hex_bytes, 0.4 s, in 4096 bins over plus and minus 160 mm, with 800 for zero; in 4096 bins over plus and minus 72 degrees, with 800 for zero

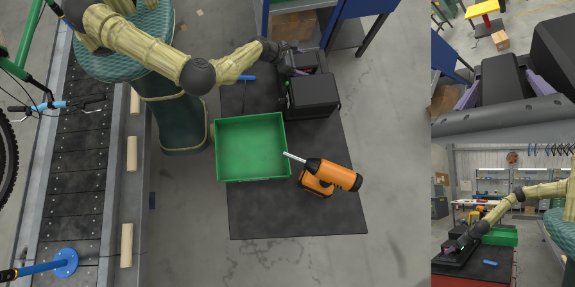R 226 832 584, 80 59 5, 6 0 -100, 94. Camera 870, -13 94 31, 99 14 0

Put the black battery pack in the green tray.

8107FD7F3800800800702
